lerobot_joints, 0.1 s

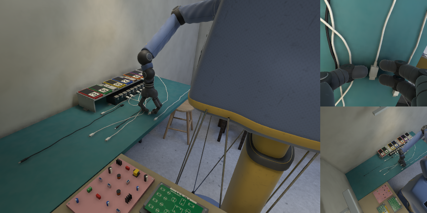R joints 84 38 -124 118 -58 -16 -25, 517 -180 9, -9 3 -100, -98 -19 9, 21, tips 0 -22 159, 15 20 160, -15 21 160. Torso joints 851. Base. Camera -7 686 629, 40 -77 -49, -87 -49 5
{"j1.pos": 84.0, "j2.pos": 37.7, "j3.pos": -124.0, "j4.pos": 118.5, "j5.pos": -57.8, "j6.pos": -16.0, "j7.pos": -24.7, "grip.pos": 13, "thumb_x.pos": 0.0, "thumb_y.pos": -22.4, "thumb_z.pos": 158.7, "index_x.pos": 15.2, "index_y.pos": 20.1, "index_z.pos": 160.0, "middle_x.pos": -15.2, "middle_y.pos": 21.2, "middle_z.pos": 160.3, "t1.pos": 850.9, "forward.pos": 0.0, "left.pos": 0.0, "turn_left.pos": 0.0}

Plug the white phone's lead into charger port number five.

{"j1.pos": 83.2, "j2.pos": 40.1, "j3.pos": -123.9, "j4.pos": 120.6, "j5.pos": -55.1, "j6.pos": -20.8, "j7.pos": -24.4, "grip.pos": 14, "thumb_x.pos": 0.0, "thumb_y.pos": -22.3, "thumb_z.pos": 158.7, "index_x.pos": 15.2, "index_y.pos": 19.6, "index_z.pos": 159.7, "middle_x.pos": -15.2, "middle_y.pos": 20.9, "middle_z.pos": 160.1, "t1.pos": 850.9, "forward.pos": -0.1, "left.pos": -0.1, "turn_left.pos": 0.0}
